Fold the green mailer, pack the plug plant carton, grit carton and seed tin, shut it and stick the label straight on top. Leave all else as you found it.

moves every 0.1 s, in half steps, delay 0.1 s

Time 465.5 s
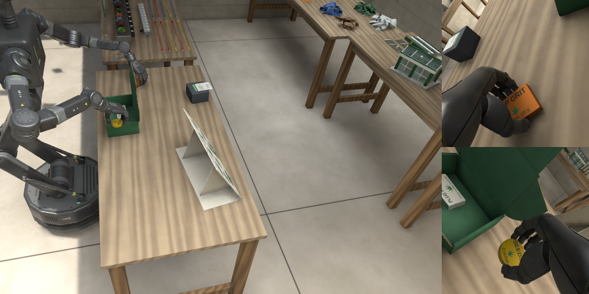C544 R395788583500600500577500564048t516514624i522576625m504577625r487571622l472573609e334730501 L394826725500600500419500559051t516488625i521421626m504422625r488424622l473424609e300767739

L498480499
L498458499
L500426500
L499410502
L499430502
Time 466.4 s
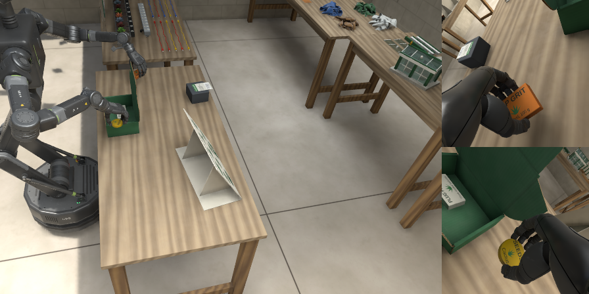C544 R395788583500600500577500564048t516514624i522576625m504577625r487571622l472573609e334730501 L394810725500600500419500559051t516488625i521421626m504422625r488424622l473424609e299763743

B499499500
B494493502
B485482504
Rt499509499 B475470507
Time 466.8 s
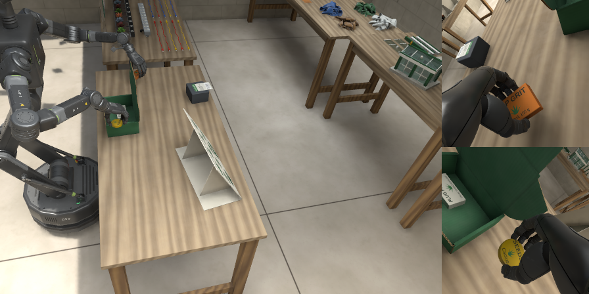C544 R394788581500600500576500565048t516514624i522576625m504577625r487571622l472573609e333730498 L392811723500600499419500559051t516488625i521421626m504422625r488424622l473424609e297763740

B467461509
B464457511
B465458511
B471466509
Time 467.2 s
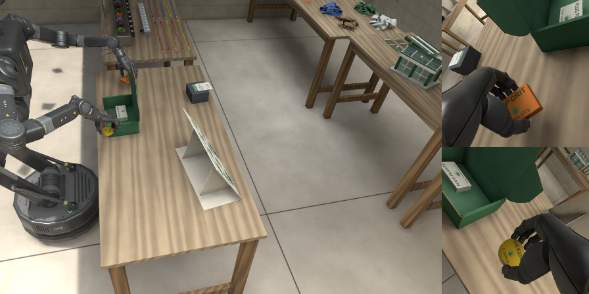C544 R385788562500600501574499567048t514514624i522576625m504577625r487571622l472573609e328729479 L379810704500600501418500557051t516488625i521421626m504422625r488424622l473424609e284763720

B479476506
B490488503
hold
hold
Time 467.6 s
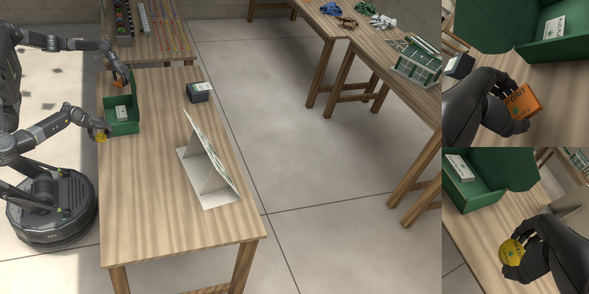C544 R382788556500600501573499568048t514514624i522576625m504577625r487571622l472573609e327730472 L375810698500600500417500555051t516488625i521421626m504422625r488424622l473424609e280763712

hold
hold
hold
Rt501509499
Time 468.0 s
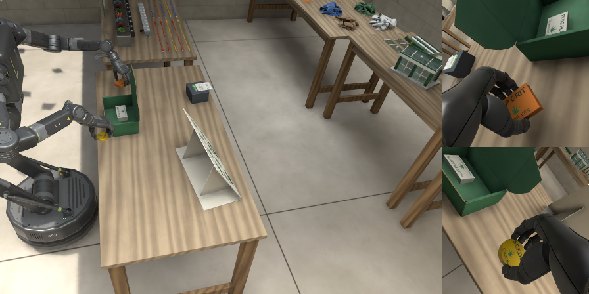C544 R383788557500600500574500568048t514514624i522576625m504577625r487571622l472573609e326730472 L375810698500600500417500556051t516488625i521421626m504422625r488424622l473424609e280763712

hold
hold
hold
L490466476500490500500
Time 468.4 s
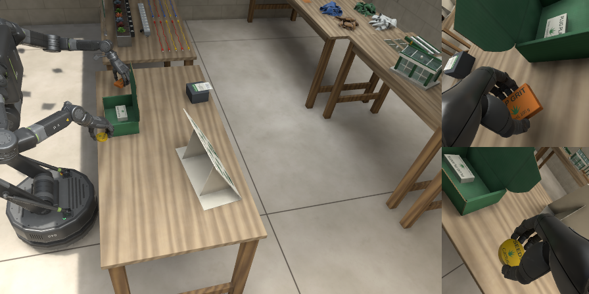C544 R383788556500600500574500568048t515514624i522576625m504577625r487571622l472573609e326730472 L375810698500600500417500555051t516488625i521421626m504422625r488424622l473424609e280763712

L478436448500480500500
L465432420500474500500
L460450409500474500500
L459464401500474500500
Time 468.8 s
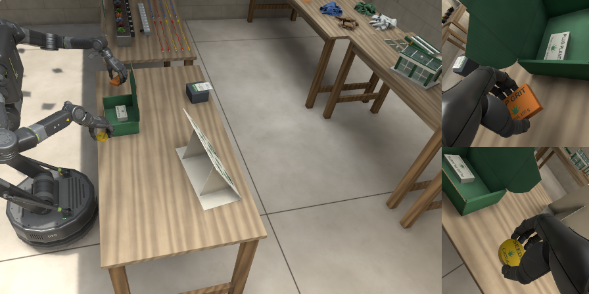C544 R383788556500600500574500568048t515514624i522576625m504577625r487571622l472573609e326730472 L370799684500600501409499542051t515488625i521421626m504422625r488424622l473424609e275762714

L460468400498474499500
L461472398497474501500
L467472397499474502500
L481478394500474500500
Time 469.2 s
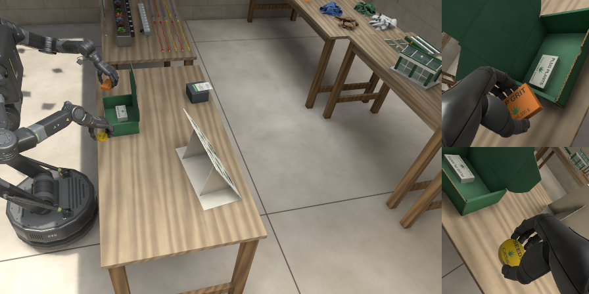C544 R383788556500600500574500568048t515514624i522576625m504577625r487571622l472573609e326730472 L363794663500600500403500524051t515488625i521421626m504422625r488424622l473424609e276767710

L499484395500474500500
L524492398500474500500
Rt502509499i499494499 L545500403499474502500
L565510413500474500500
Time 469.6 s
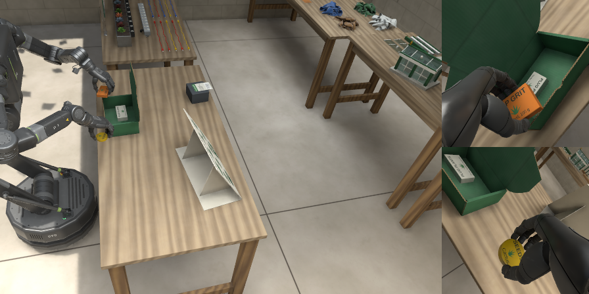C544 R383788556500600500574500568048t515514624i521576625m504577625r487571622l472573609e326730472 L367792642500600500400500506051t516488625i521421626m504422625r488424622l473424609e290775694

L575516423500474500500
L579518431498476499500
L579518431498476499500
L579520431499474497500
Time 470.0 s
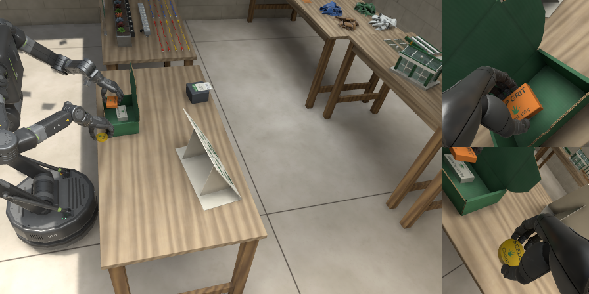C544 R383788556500600500574500568048t516514624i521576625m504577625r487571622l472573609e326730472 L383796627499600500401499488051t515488625i521421626m504422625r488424622l473424609e304775675

L576516436501476498500
L547512460501486498500
Rt499509499i500494499 L518502488
L501500506498498499500
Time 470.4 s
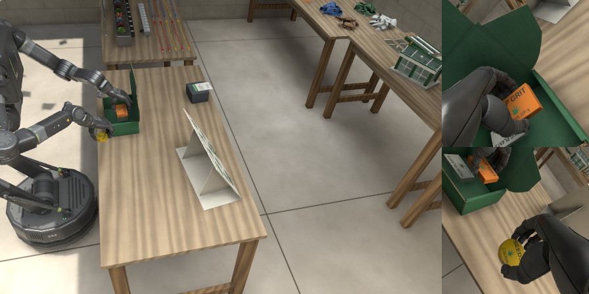C544 R383788556500600500574500568048t516514624i521576625m504577625r487571622l472573609e326730472 L394799618500600501403500477051t516488625i521421626m504422625r488424622l473424609e312772663

L498496506
hold
L498522499
L497568501t499491499i500505499m501502499r499502500
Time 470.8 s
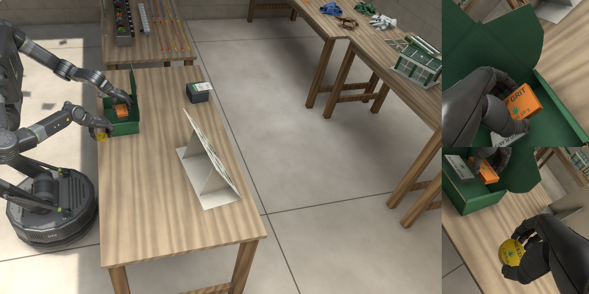C544 R383788556500600500574500568048t515514624i521576625m504577625r487571622l472573609e326730472 L394800618500600500403500476051t516488625i521421626m504422625r488424622l473424609e312773662

L496606502e472526498
L496618502e473526496
L498596503e481520492
L497558501e487512491
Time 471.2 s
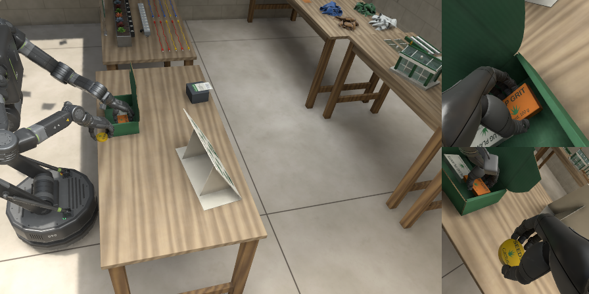C544 R383788556500600500574500568048t515514624i521576625m504577625r487571622l472573609e326730472 L394822618499600500403499476051t515488624i521422625m505422624r487424622l473424609e307778661

L500524500t500495500i500502500m500501500r500501500
Lt501500500i500500501m499500500r501500500
Lt500501500i500499500m500499500r500499500l500499500
Lt500502500i500498500m500498500r500498500l500498500
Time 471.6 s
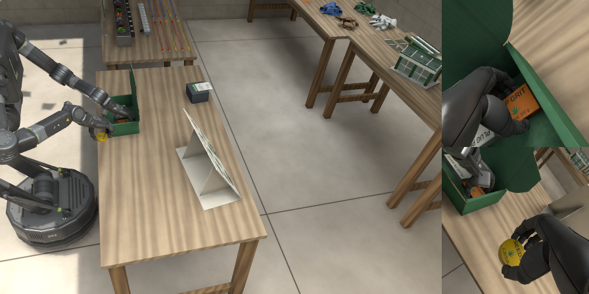C544 R383788556500600500574500568048t515514624i521576625m504577625r487571622l472573609e326730472 L394825618500600500403500476054t515490624i521420626m504421625r487423622l473424609e306778660

Lt500502500i500498499m501497500r500497500l500497500
Lt500503500i500497500m500497500r500497500l500496500
Lt500507500i500492500m500492500r500488500l500487500
Lt500505500m500492500
Lt500503500m500494501r500492499
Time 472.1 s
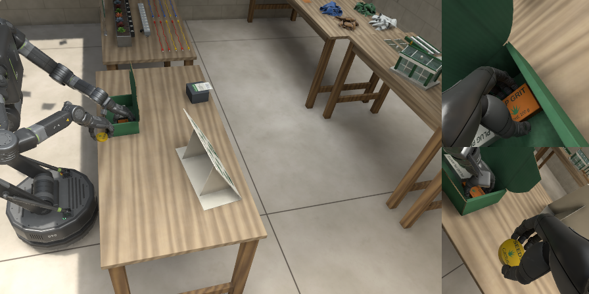C544 R383788556500600500574500568048t515514624i521576625m504577625r487571622l472573609e326730472 L394825618500600500403500476066t515495625i521413626m505414625r487413622l472411609e306778660

Ll500498499
hold
hold
L496470502m499500500
L496438502
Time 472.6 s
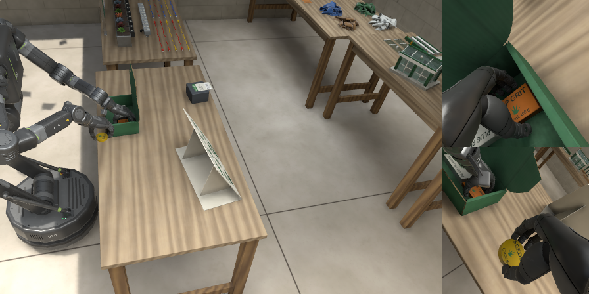C544 R383788556500600500574500568048t515514624i521576625m504577625r487571622l472573609e326730472 L394825618500600500403500476069t515496624i521412625m505412626r487411621l473413610e306778661

L499404502
R499498509500502500500 L495392507
R505504542500508500500 L476398525500506500500e511482537
R512512581500514500500 L456414550500510500500e490492564
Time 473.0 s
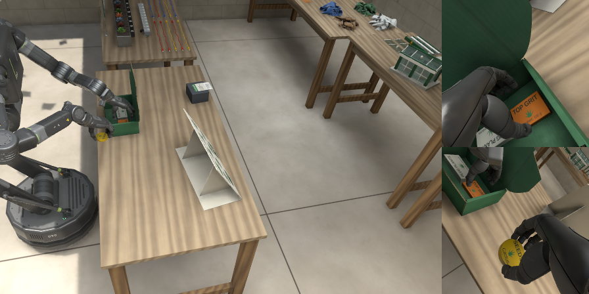C544 R383788557500600500574500567048t515514624i521576625m504577625r487571622l472573609e328733474 L393806619500600500403500476069t515496624i521412625m504412626r487411621l473413610e309775665

R515514605498520499500 L438444572500512500500e467504579
R516514611498522499500 L427462585500514500500e449508589
R514514610498520499500 L424480596499514502500
R515514605500520500500 L429486599499514502500
